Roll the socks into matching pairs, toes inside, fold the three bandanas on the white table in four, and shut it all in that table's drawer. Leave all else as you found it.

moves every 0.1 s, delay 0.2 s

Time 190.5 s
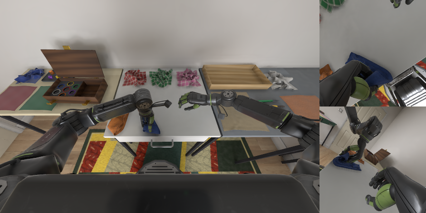C555 R536626340452587511415451520024t515527624i521566625m504567625r487567622l473568610e623575276 L490635310501577436501436423010t515462623i521438625m504435625r488440622l472438610e417594296 E500555

L500500506493498500500t500499500r500501500
L499501504495498499500t500501500
L499501503497497499500t500500499r500501500l500501500
hold
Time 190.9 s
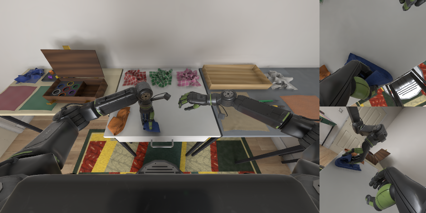C555 R536626340452587511415451520024t515527624i521566625m504567625r487567622l473568610e623575276 L490634313504568426503426432010t515462624i521438625m504436625r488441622l473439610e418590300 E500555

L499501500t500499500
hold
Lt500498500m500501500
hold
L499501500501500501500t500499500
L499501503506500501500t500505501i500497501m500497501r500496500l500495500
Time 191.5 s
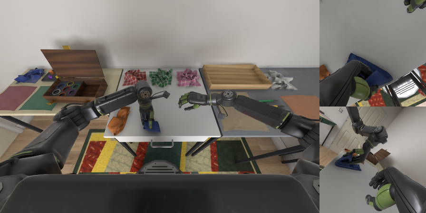C555 R536626340452587511415451520024t515527624i521566625m504567625r487567622l473568610e623575276 L490634314506566425504425434010t515462623i521438625m504436625r488441622l473439610e419590300 E500555

L499501505512500501500t500514501i500490501m500491501r500491500l500490500
L498500505515500501500t500520501i500485501m500487501r500486500l500486500
L498500505516500501500t500517500i500488500m500490500l501489500
L499500504517500501500r500490500l500490499
